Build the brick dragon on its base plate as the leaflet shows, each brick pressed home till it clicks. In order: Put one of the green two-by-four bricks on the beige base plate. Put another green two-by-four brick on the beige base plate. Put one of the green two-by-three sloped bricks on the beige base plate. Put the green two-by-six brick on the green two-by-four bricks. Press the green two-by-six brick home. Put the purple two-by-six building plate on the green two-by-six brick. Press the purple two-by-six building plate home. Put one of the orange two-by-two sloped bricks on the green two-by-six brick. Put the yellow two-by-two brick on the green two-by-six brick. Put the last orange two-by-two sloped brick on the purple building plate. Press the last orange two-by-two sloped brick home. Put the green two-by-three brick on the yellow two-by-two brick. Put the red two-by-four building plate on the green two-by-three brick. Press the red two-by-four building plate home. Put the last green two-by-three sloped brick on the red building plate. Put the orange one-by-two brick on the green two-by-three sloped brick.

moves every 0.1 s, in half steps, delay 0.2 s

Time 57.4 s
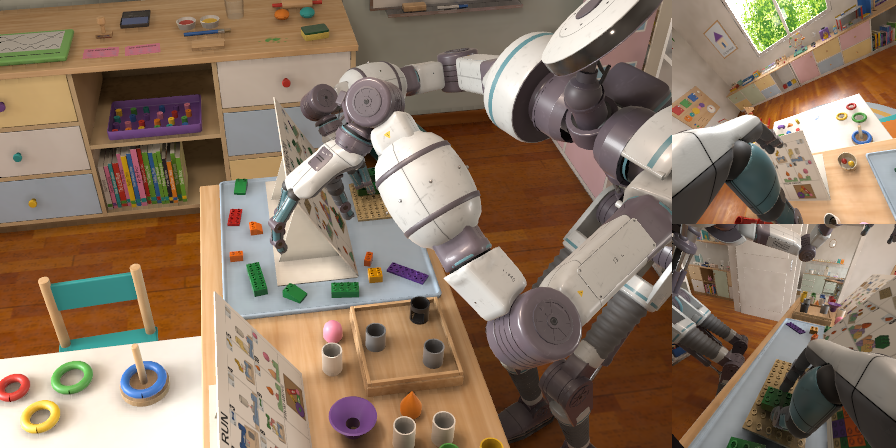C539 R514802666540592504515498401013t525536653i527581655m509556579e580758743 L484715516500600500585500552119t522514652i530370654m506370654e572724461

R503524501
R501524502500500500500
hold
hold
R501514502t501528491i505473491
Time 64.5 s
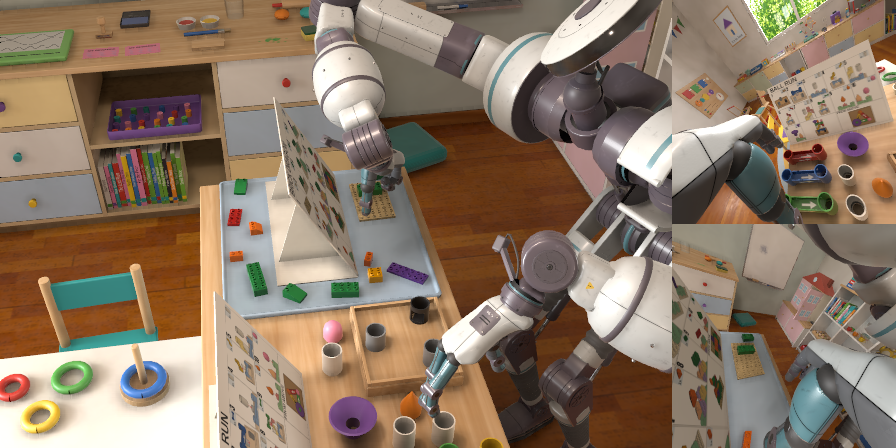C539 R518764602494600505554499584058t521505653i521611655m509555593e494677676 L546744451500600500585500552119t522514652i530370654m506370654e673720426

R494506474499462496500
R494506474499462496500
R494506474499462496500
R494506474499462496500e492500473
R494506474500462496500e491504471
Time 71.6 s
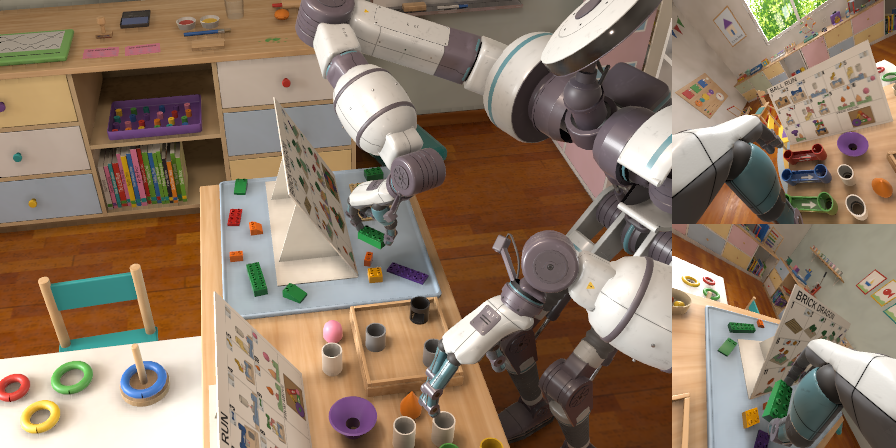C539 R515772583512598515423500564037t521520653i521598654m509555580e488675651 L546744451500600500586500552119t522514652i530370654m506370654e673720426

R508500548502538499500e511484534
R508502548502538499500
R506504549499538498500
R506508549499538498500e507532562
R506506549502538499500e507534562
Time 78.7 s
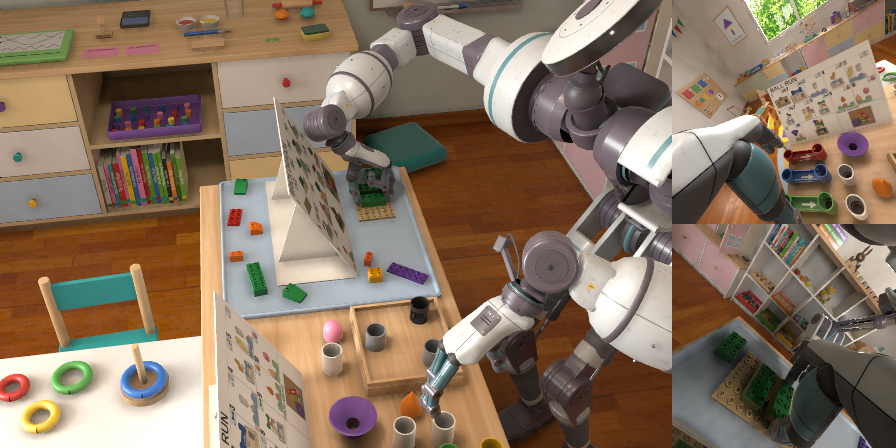C539 R517803654504598480599499515037t520520653i521598654m509556579e552726743 L546744451500600500586500552119t522514652i530370654m506370654e673720426

R500496500
R500486500t500498500i500502500
R502474499t501492500i501506500m500499504
R502466499t501489500i500510500m500498508
R500466500t501493500i500506500m500498509e506498504
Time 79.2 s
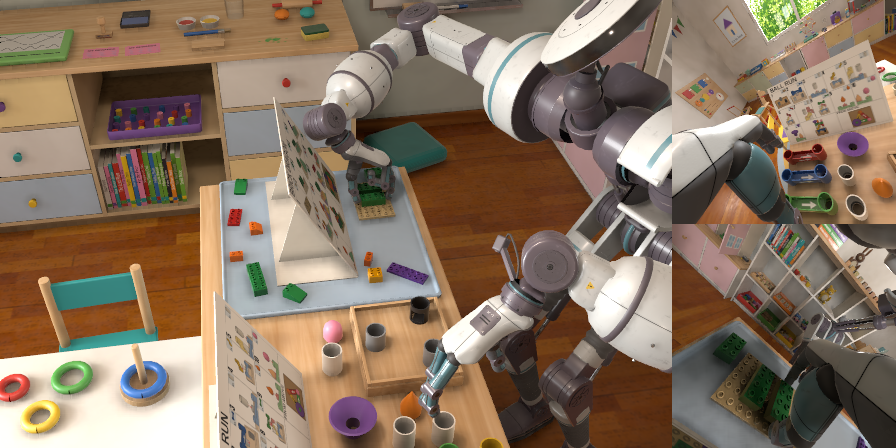C539 R517801654504598480599499516041t520517653i521601654m509556579e552727743 L546744451500600500586500552119t522514652i530370654m506370654e673720426

R498478501t501498500i500501500m500499509
Rm500500506
R500500500i500498500m500501504
hold
R500498500t500503500i500497500m500500501
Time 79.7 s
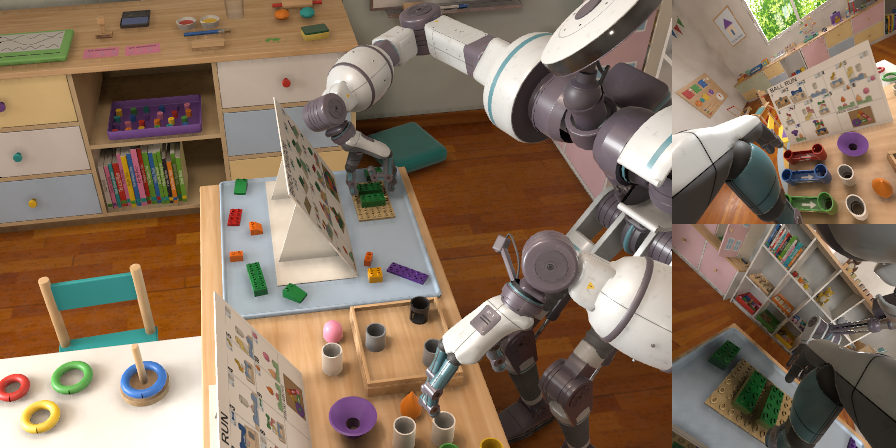C539 R517795654504598480599499516051t521509653i521607654m509554591e553727743 L546744451500600500586500552119t522514652i530370654m506370654e673720426

R496482495t500506500i500494500
R489464489t500509500i500494500
R474442478498500501500t500505500i500494500
R464426467497502499500t500504500i500495500
R454416460497504499500t500503500i500495500
R449412456497504499500t500504500
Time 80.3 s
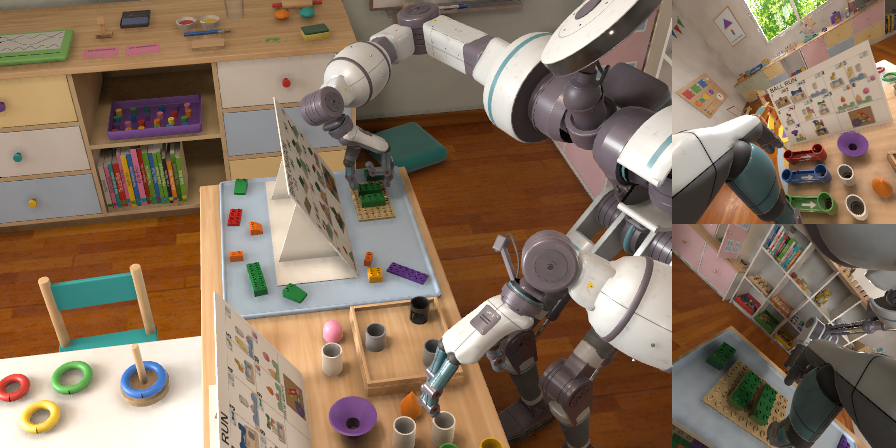C539 R515788652504598479599499516040t521517653i521600654m509554593e550725742 L546744451500600500586500552119t522514652i530370654m506370654e673720426

R446410454496502500500t500507500i501493500m500500499
R445410453496502500500t500500501i500499500m499500500
R445412453t500502500i500498500
R445414451496504500500t500498500i500503500m500500501
R442416450
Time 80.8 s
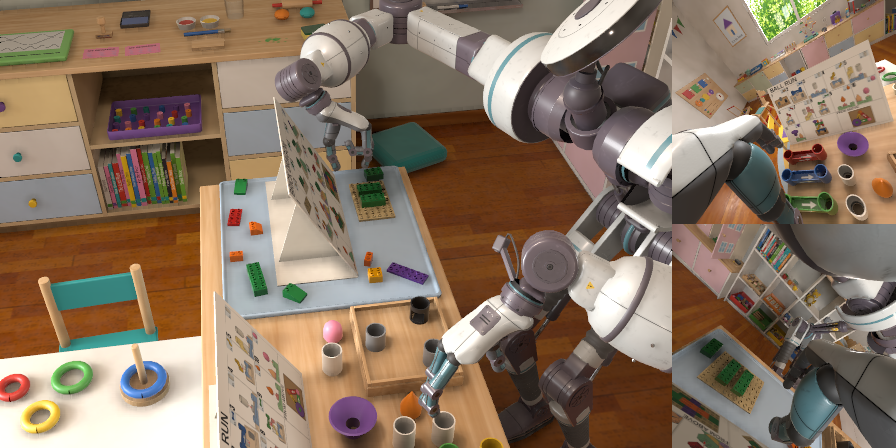C539 R501765641504597477599499513031t521522653i522592654m509554592e535713735 L546744451500600500586500552119t522514652i530370654m506370654e673720426

R441416452496504500500t500499500
R434420452e451442450
R431424454496504501500
R424432454496504501500
R415440458496504501500
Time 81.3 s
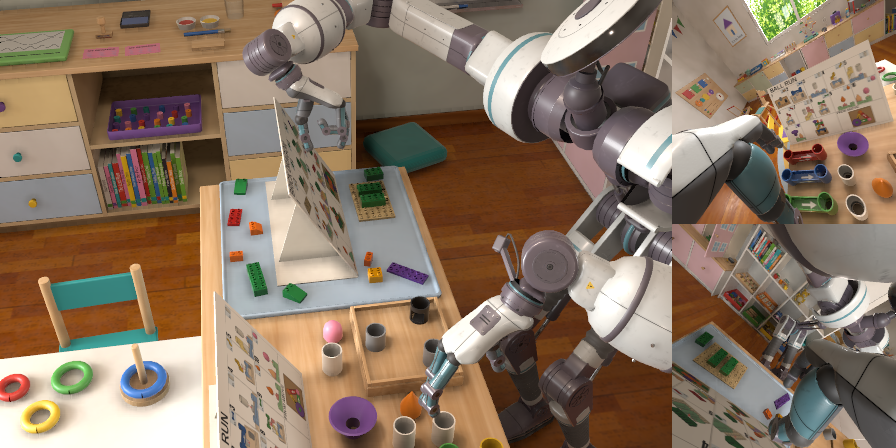C539 R485743628504596474599499510034t521521653i522595654m509554593e521696723 L546744451500600500586500552119t522514652i530370654m506370654e673720426

R406456461496504500500
R398474469494504500500
R395504483494504502500e459480439
R396530502496506501500e463500448
R407556525496506501500
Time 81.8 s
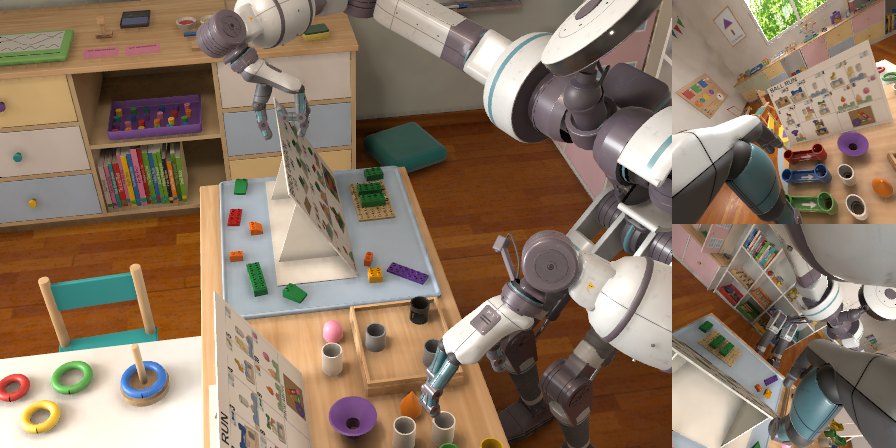C539 R462729617504595470600498507034t521521653i522595654m509554593e509682705 L546744451500600500585500552119t522514652i530370654m506370654e673720426

R422570547497506503500
R441580564497504503500
R455582571495504504500
R466586578496504501500
R473584581496504501500e508542527
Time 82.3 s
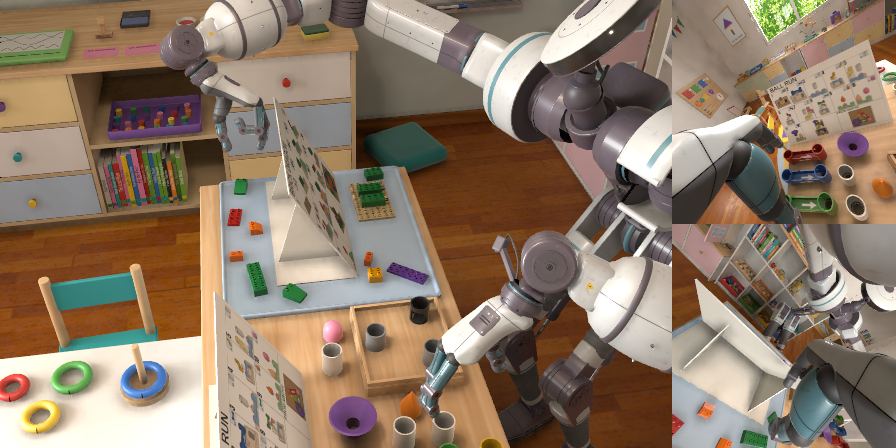C539 R440742624502594466600498503034t521521653i522595654m509554593e502684697 L546744451500600500586500552119t522514652i530370654m506370654e673720426

R480584581498504501500
R484584581499504503500
R486580580499504503500
R489580582498504501500
R488582580498504501500
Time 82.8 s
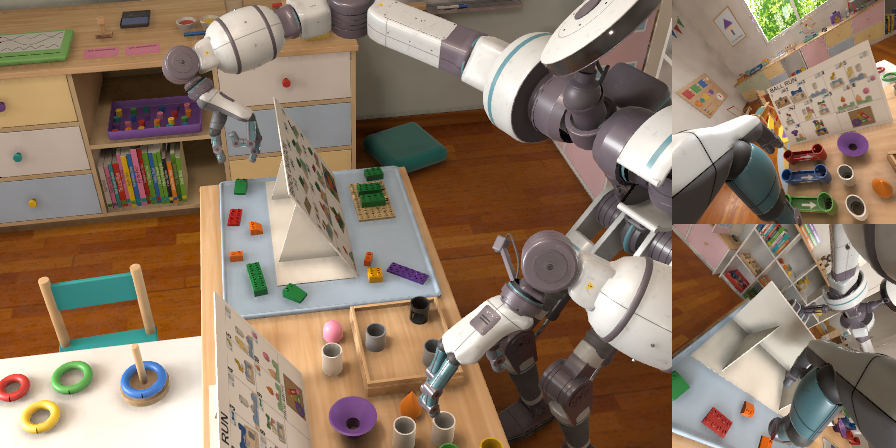C539 R433764644501593463600499499034t521521653i522595654m509554593e504694703 L546744451500600500586500552119t522514652i530370654m506370654e673720426

R487584578498504501500
R488582575498504501500e501534508
R489578571498504501500
R493566559499502503500
R494550541499502503500
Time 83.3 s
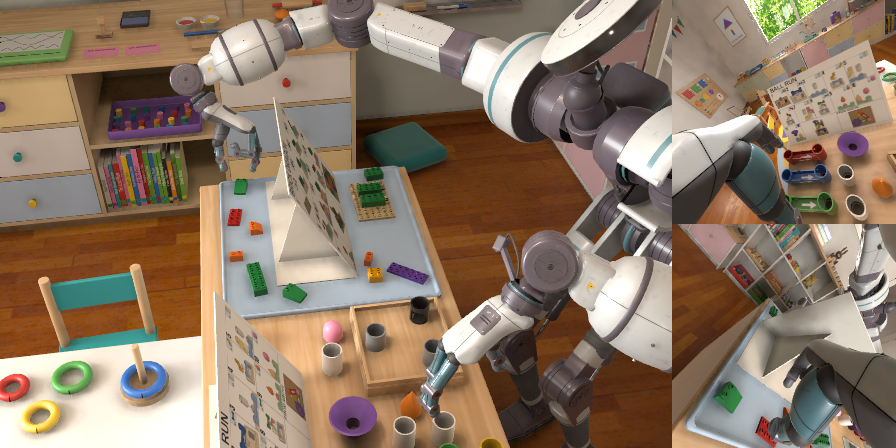C539 R429785665499592460600499496034t521521653i522595654m509554593e505702705 L546744451500600500586500552119t522514652i530370654m506370654e673720426

R497530520
R498514507
hold
R500500500
hold
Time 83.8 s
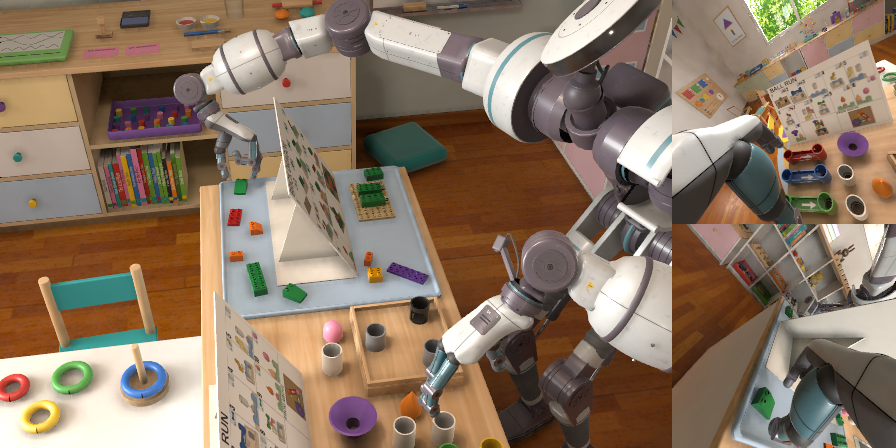C539 R428797675498591459600500494034t521521653i522595654m509554593e504707704 L546744451500600500586500552119t522514652i530370654m506370654e673720426

hold
R501514504t500502500i500499500
R503526507t500505500i500496500
R502532506t500505500
R501528502t500505500i500496500
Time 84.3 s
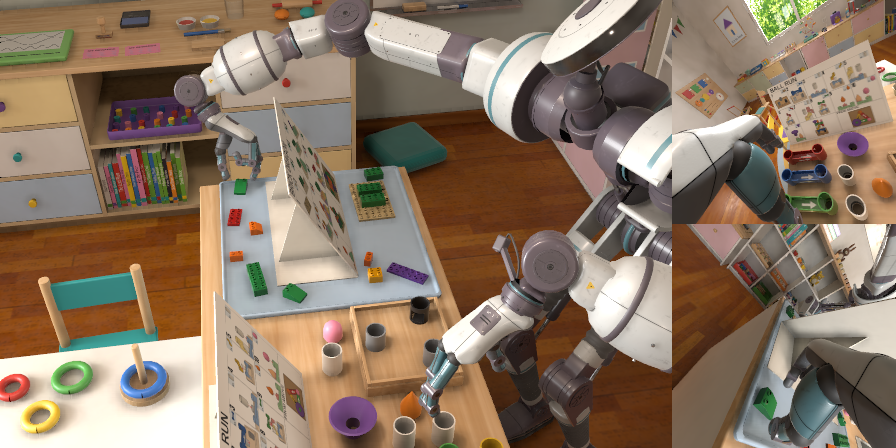C539 R428799675498591459600500494033t521522653i522595654m509554593e503707704 L546744451500600500586500552119t522514652i530370654m506370654e673720426

R500520500t500504500i500496500
R499510498t500504500i500496500e495498493
Rt500504500i501496500e495492493
R500500500t500504500i501496500
Rt500504500i501496500
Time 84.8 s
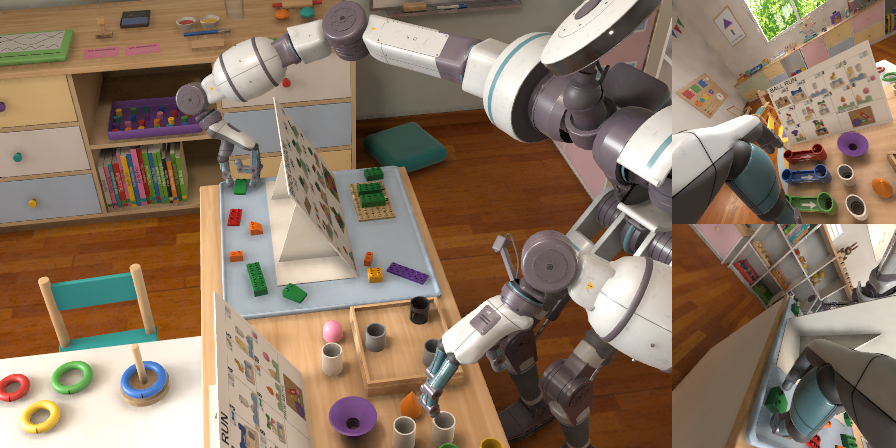C539 R428804676498591459600500494023t522528653i522589654m509554593e502709702 L546744451500600500586500552119t522514652i530370654m506370654e673720426

Rt500504500i500496500
Rt500504500i500496500
Rt500504500i500496500
Rt499500500i500501500
Rt500506498i500495499m500500499
R501498502t501512496i502488497m500499496
